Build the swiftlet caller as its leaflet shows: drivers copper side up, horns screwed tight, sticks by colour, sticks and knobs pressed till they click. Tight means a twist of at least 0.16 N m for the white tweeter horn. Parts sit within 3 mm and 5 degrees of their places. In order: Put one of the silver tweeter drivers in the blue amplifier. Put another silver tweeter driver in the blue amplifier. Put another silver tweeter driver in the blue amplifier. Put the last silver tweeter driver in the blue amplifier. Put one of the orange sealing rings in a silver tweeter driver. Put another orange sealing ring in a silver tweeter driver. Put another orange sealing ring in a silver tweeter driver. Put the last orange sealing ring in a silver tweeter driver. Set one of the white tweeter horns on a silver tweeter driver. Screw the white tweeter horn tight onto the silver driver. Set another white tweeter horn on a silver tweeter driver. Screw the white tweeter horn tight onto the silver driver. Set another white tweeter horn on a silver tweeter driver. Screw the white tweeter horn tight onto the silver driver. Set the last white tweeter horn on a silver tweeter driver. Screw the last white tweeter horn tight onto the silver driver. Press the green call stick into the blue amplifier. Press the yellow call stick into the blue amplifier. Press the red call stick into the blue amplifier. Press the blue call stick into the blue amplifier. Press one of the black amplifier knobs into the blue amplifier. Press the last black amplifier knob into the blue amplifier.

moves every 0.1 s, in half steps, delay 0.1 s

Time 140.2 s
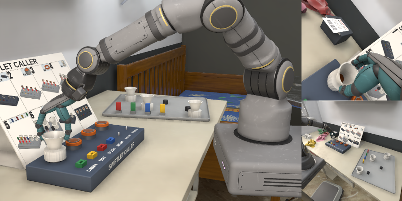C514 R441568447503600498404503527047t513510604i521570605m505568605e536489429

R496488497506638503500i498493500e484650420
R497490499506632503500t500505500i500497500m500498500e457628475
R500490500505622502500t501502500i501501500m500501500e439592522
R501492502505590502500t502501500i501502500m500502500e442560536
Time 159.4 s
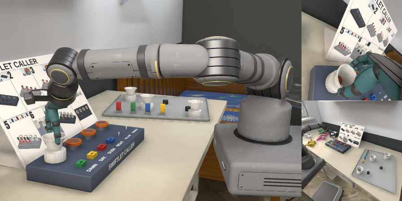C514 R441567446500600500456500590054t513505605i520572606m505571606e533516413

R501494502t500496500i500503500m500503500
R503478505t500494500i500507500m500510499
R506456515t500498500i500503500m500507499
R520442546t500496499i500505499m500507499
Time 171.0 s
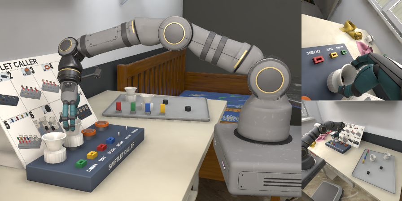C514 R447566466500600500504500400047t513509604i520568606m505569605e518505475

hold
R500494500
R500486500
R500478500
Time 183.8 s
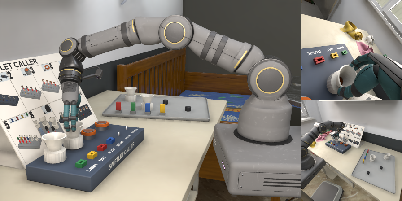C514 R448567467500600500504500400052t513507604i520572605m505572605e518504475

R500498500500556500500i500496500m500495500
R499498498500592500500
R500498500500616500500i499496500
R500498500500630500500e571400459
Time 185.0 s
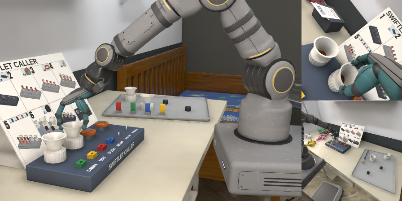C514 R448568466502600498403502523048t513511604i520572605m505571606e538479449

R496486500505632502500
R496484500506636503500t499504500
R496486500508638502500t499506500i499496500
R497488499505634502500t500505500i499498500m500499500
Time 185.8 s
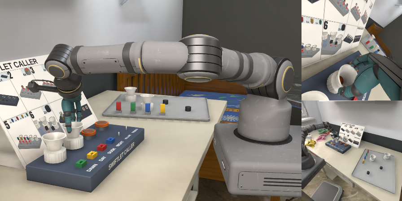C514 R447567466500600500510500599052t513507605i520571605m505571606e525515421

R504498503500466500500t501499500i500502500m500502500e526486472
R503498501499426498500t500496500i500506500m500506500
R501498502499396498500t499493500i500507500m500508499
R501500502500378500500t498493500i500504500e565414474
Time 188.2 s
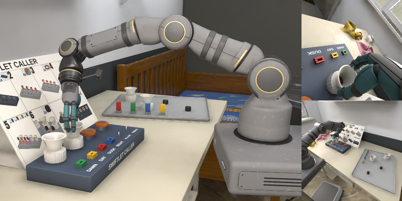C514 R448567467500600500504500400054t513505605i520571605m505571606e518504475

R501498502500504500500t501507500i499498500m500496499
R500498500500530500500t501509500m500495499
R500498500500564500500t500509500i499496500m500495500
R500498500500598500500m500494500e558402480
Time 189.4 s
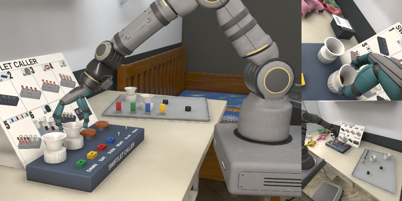C514 R448568466502600499400502494050t513509605i521571605m506571605e537478460

R499500503503620501500t501505500i499495500m500494499
R496492502505626502500i499494500
R496486500505632502500
R495486498508636502500
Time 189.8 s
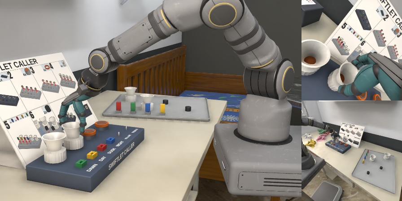C514 R448569467502600498420503559047t514510605i521570605m506568605e537487431

R497486499505638502500i499497500m499498500
R500488500505634502500t500504500i499499500m500499500
R501492502504624500500t501502500i501500500m500499500
R502494504504600498500t501500500i501500500m501500499
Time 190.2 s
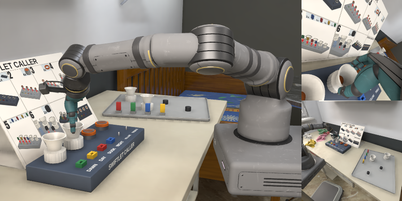C514 R447568466500600499484501599050t513507605i520570606m505569606e531510417

R502496504502556499500t501500500i500501500m500500499
R502496504502506499500t501499500i499502500m500501499
R503498501499456498500t501499500i499503500m500502500e532482467
R502498499499420498500t501494500i500508500m500509500
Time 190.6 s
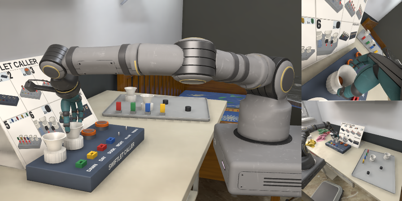C514 R447567467500600501513500599054t514505605i521572606m505571605e523517424

R501498502499392498500t500493500i500506500m500509500
R501500502500376500500t499495500m500506500
R502502504500368500500t499499500m500501500
R504504503500366500500
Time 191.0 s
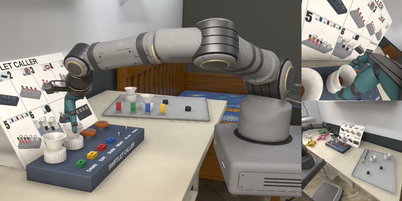C514 R447567466501600499454501589068t514499605i521578606m506579605e532508417

R504504503500370500500
R502502499499374503500i499500500
R499494498499380503500
R496486497498384505500e504442680
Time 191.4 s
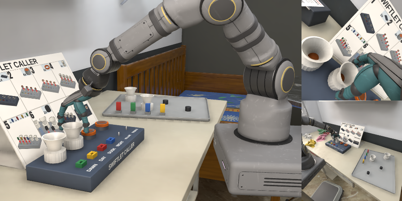C514 R448570467503600500406502535067t513499605i520578606m506579605e537485434

R495482498498382505500
R496484500497376504500
R494488501495370503500
R495492503495366503500
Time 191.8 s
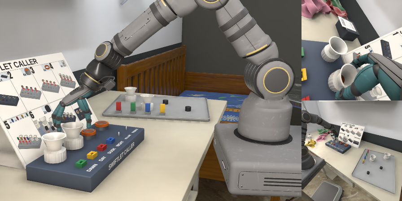C514 R448568466501600502406502467067t513499605i520578606m506579605e537478460

R496494502494364501500
R499496503496364500500t500499500i500501500
R500498504497370499500t500503500i500497500m500495500
R503500505497382499500
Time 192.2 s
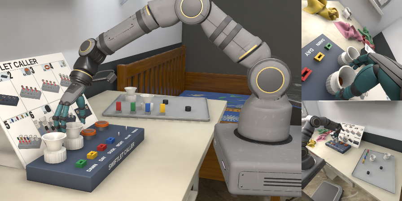C514 R447567466500600501456501410067t513499605i520579606m506579605e528488472

R504500507499412498500m500495500
R503500505499450498500t499503500i500497500m500495500
Rt499503500i500497500m500495500
Ri500497500m500498500
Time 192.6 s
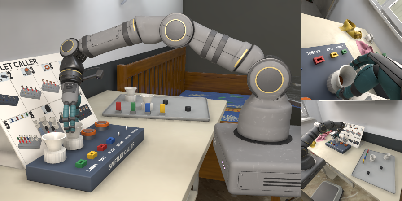C514 R448567467500600500502500400058t513503605i520575606m505573605e519503476

Rt500503500i500497500m500501500
R501500502500500500500i500497500m500501500
Rt500503500i500497500
R500498500500506500500t500499500i500501500
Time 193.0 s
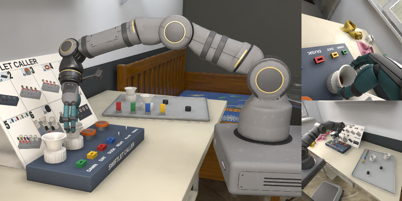C514 R448567467500600500503500400055t513505605i520572606m505573605e518504476

R500498500500536500500t500503500i500499500m500497500
R500498500500570500500t501507500i500497500m500495499e540424490
R502498499500604500500t501510500i500495500m500494499
R502498499500624500500
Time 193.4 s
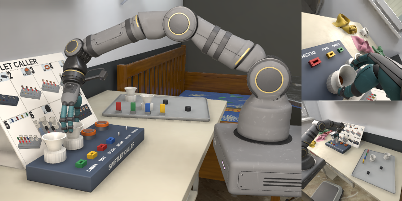C514 R447567466500600500480500402052t512506605i520572606m505571605e521499475

R503498501500634500500t501510499i500495499m500495499
R501498502500638500500t501511499
R501498502500638500500i499495499m500494499
R503498501500636500500i499495500
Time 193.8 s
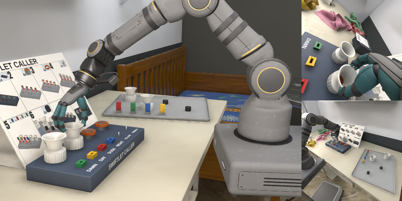C514 R447568466501600500418501443050t512508605i520570605m506570605e532483470

R503500501501626502500
R503500501501616502500
R501502502503612501500e505536324
R499498503503616501500
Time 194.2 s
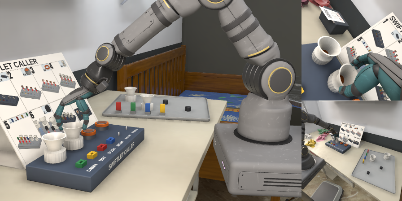C514 R448568466501600499401501512049t513510604i520571605m506571605e538478454

R496492502505624502500t500505500i499492500
R496486500505630502500
R496486500505634502500t499506500
R497486499505636502500i499495500
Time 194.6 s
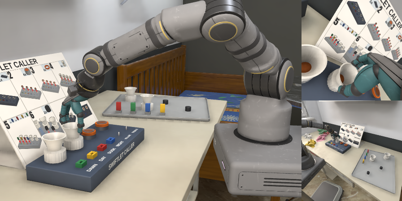C514 R448569467502600498433502574047t514509605i520569605m506568605e536494423

R500488500505634502500t500506500i499498500m500498500
R500490500505626502500t501502500i500500499m500499500
R501490502504600500500t502500500i500501500m500501500
R502492504502556499500t502499500i500501500m500501499
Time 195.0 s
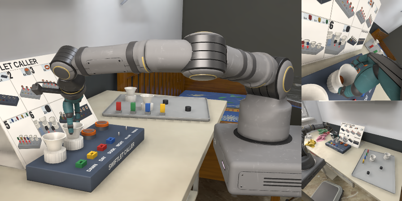C514 R447568466500600500501500600050t513507605i520570605m506569605e528514419

R502494504500506500500t501499500i500502500m500501499
R503496501499456498500t501499500i500502500m500502499e530482468
R502498499498420501500t500495500i500507500m500508500
R501498502500392500500t499493500m500509500
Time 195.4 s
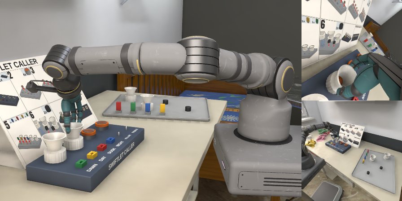C514 R447567466500600500503500600055t514505605i521573605m505572605e524516422

R501500502500376500500
R502502504500366500500t499498500m500502500
R504504503500366500500t499501500
R504504503500372500500i499500500
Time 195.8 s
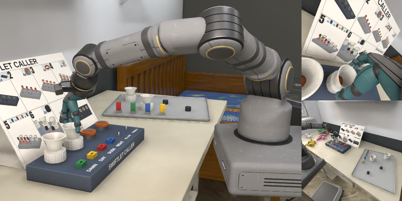C514 R447568467501600499438501578068t513499605i521578605m506580605e535502418

R502502499501378502500
R499494498499384503500
R496488497498388505500e503442678
R495482498497388504500
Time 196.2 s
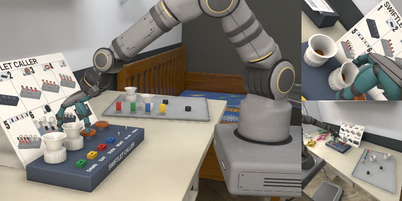C514 R448570467502600500402502520067t513500605i520578605m506579605e537481442

R496484500497380504500
R496488500497372504500
R496492502495366503500
R496494502495364503500
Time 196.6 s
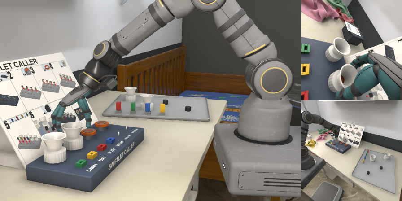C514 R448568466501600502412502453067t513500605i520578605m506579605e536479464

R497496504496362500500
R500496504496368500500t500504500i500495500m500495501
R500498504497378499500
R502500504497404499500i500495500m500495500
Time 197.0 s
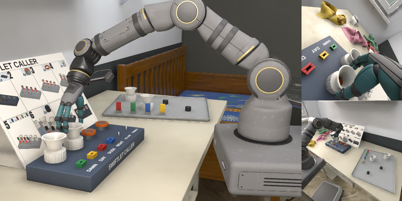C514 R447567466500600500470500405062t513501605i520576605m506577605e525492474

R502500504499442498500t500503500i500495500m500495500
Rt500504500i500495500m500495500
Ri500495500m500495500
Rt500501500i500499500m500499500
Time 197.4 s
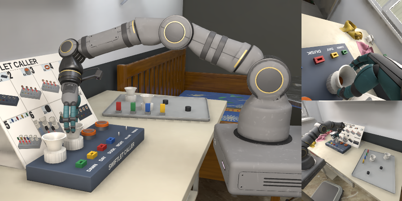C514 R448567466500600500504500400054t513505605i520571605m505572606e518505476

Rt500504500i500498500m500498499
R501498502500504500500t500509500i500496500m500496499
R501498502500528500500t500511500i500495500m500495499
R501498502500560500500t500511500i500493500m500494500
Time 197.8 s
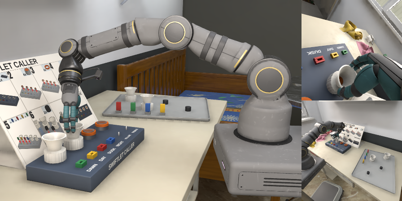C514 R448567466500600500502500400053t513506605i520571605m505571605e518505476

R500498500501592502500m500493499e553404485
R500498500501614502500
R501498502500624500500
R501498502500628500500
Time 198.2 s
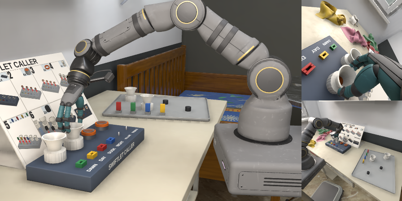C514 R447568466500600500452500412051t512506605i520569606m506570605e525492474

R502500504500630500500
R502500504500628500500t502511499m500495499
R504500503502624499500
R504502503502616499500
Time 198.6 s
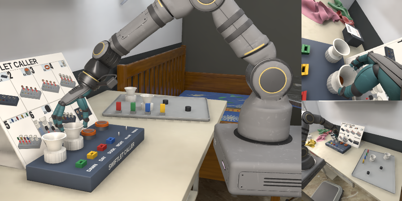C514 R448568466501600500405501468051t513507605i520570606m506571605e535480466

R501502502503610501500e511512351
R501502502503608501500t501508500i498492499m499493499
R499498503503610501500
R498490501505616502500t500505500
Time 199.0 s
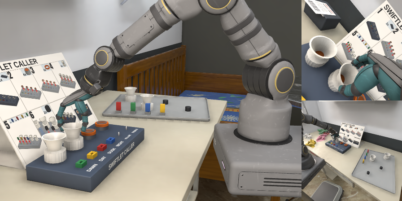C514 R448569467502600498405502531047t514510604i520570605m505569605e537480445

R498486501505620502500t498506500i499493500
R497486499508614502500
R498486501505608502500i499494500m500497500
R501488502505600502500
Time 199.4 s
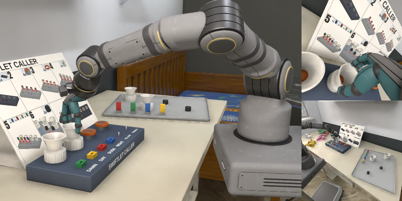C514 R448569466501600499445501583048t514508605i520569605m505568605e535499419

R501490502503598501500
R504490503503598501500
R504492503503590501500t504509500m500495499
R506492503502564499500
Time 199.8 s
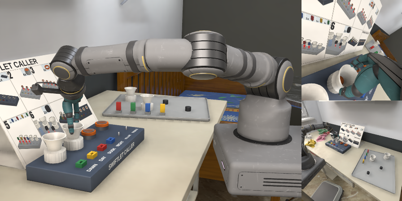C514 R447568466500600500498500600049t510508605i521569606m506570606e528513419

hold
Rt506510499
R501494502500504500500
hold
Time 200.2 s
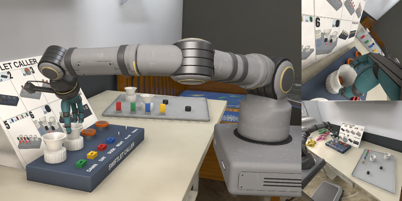C514 R448568466501600500518499598049t511507605i521569605m506569606e522517425

R501494502
Rt506510500m500496499
R501494502498504501500t503505501i499497500m500498500
R501496502498508501500t500499500i500501500m500501500
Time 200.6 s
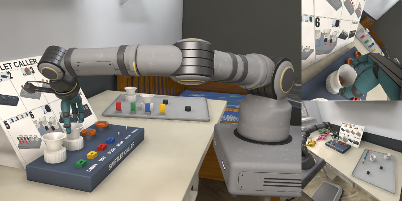C514 R448568466501600501519499598050t511507604i521569606m506569606e522517425

R501496502498510501500
R500496500t500499500i500502500m500502500
R500496500t500499500i500502500m500502500
R501494502t500497500i500503500m500503500
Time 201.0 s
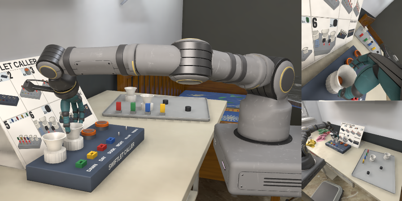C514 R448567466500600500523500597054t510504604i521572606m506571606e522518426

R504478507500498500500t501493500i500509500m500510499
R507454517t502497500i499505500m500505499e505484497
R517442548500490500500t502496500i499505500m500506500
R531444590500482500500i499503500m500503500
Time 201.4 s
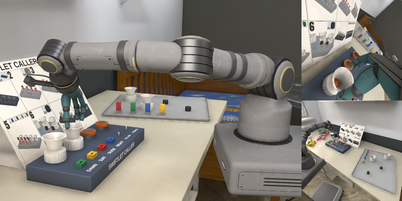C514 R448563468500600500522500597066t511500605i520578606m506578605e522516426

R544460628500474500500
R554478650500470500500
R558492658500468500500e512454514
R559502659502468499500
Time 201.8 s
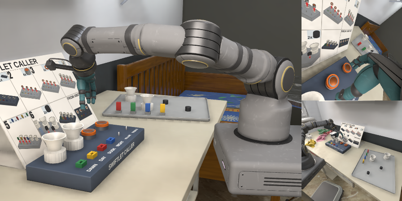C514 R455557488500600499508501600071t512498604i520581606m506581605e525508425

R558504662502468499500
R558506662502468499500
R558506662500468500500
R557506660501466502500
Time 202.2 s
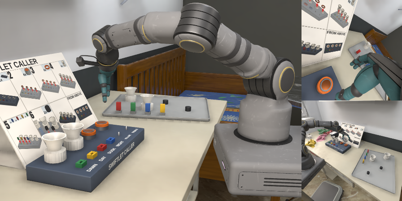C514 R465557514501600499489501599071t512498604i520581606m506581605e525500432

R557506660501466502500
R557506660501466502500
R557504660501468502500
R555502661501468502500e521472643
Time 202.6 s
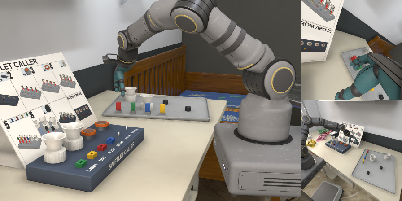C514 R475559541501600499470501596071t512498604i520581606m506581605e525491450

R555502661501468502500e527488647
R555502661501468502500e532504648
R556504663501468502500e538520650
R558508662502466504500e541540648
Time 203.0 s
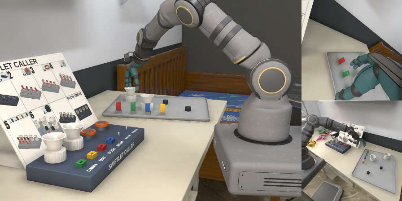C514 R485560567501600499454501589071t512498604i520581606m506581605e529488475

R556516658502468504500e545560646
R552528651502468504500e547586643
R545538626501474502500
R533550591501482502500
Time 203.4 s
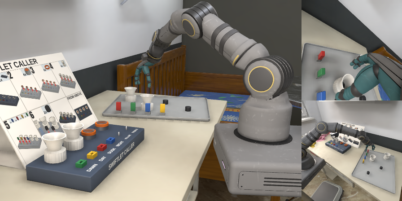C514 R494563593501600500438501579071t512498604i520581606m506581605e536497499

R519546551501490502500
R508530523
R502512508501498502500
hold
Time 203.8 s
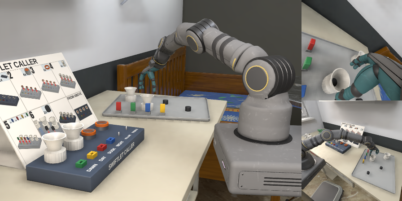C514 R498569602501600500433500575071t512498604i520581606m506581605e541508510

hold
hold
hold
hold
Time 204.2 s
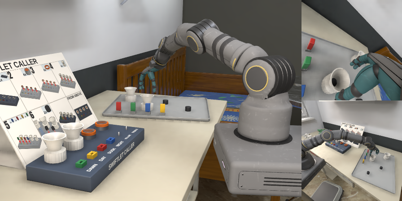C514 R498570602500600500433500574071t512498604i520581606m506581605e541509511

R497498499
hold
hold
hold
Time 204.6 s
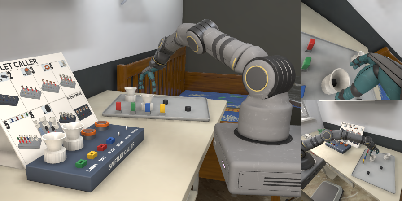C514 R497569602500600500433500575071t512498604i520581606m506581605e541509511

R499500498
R499510498
R499522498
R499532498
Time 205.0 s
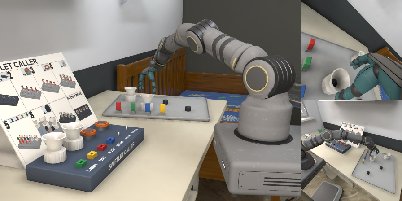C514 R497570602500600500433500574071t512498604i520581606m506581605e541509511

R499534498t500503500i500499500m500497500
R499528498t500505500i500497500m500495500
R499522498i500497500
R500514500t500505500i500497500m500495500
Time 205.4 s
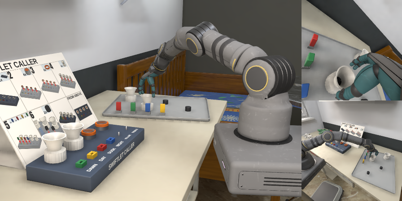C514 R497576602500600500433500574065t512501605i520579606m506578605e541511511

Rt500505500i500497500m500495500
Rt500505500i500497500m500495500
Rt500504500i500497500m500495500
Rt500499500i500497500m500498500
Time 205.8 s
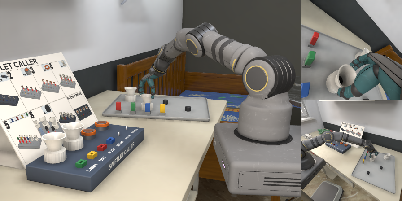C514 R497577602500600500433500575056t512506605i520576606m506573605e541512512

Rt500499500i500497500m499500500
Ri500497500m500501500
R499494498i500497500
R498472496500498500500i500497500
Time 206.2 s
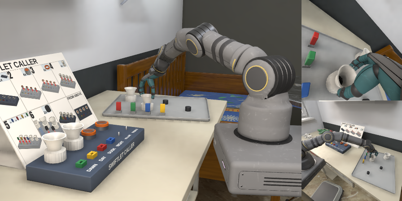C514 R497577602500600500433500575055t512505604i520573606m505572605e541512512

R496444493500496500500t500504500i500501500m500498500
R490412473500486500500t501509500i500499500m500496499
R482392450500472500500t501510500m500495499
R472394418500454500500i500496500
